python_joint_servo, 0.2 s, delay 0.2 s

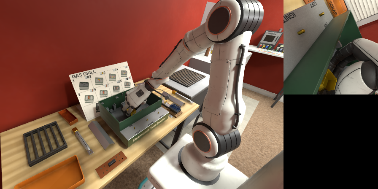R joints 20 11 130 -103 -59 31, 515 2 843, 41 0 -91, -1 100 0, 42, tips 22 34 177, 33 97 178, 8 98 178, -14 60 80, -31 59 72. Torso joints 459. Base. Camera 37 399 1401, 58 -58 -57, -67 -74 7
arm.servo_j([0.344, 0.196, 2.277, -1.795, -1.033, 0.543])
arm.gripper.move(0.042)
arm.move_thumb(0.022, 0.034, 0.177)
arm.move_index(0.033, 0.097, 0.178)
arm.move_middle(0.008, 0.098, 0.178)
arm.move_ring(-0.014, 0.060, 0.080)
arm.move_little(-0.031, 0.059, 0.072)
torso.move(0.459)
base.move(0.000, 0.000, 0.000)

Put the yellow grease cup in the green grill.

arm.servo_j([0.345, 0.206, 2.278, -1.789, -1.027, 0.528])
arm.gripper.move(0.027)
arm.move_thumb(0.023, 0.056, 0.172)
arm.move_index(0.033, 0.086, 0.176)
arm.move_middle(0.008, 0.087, 0.174)
arm.move_ring(-0.015, 0.061, 0.080)
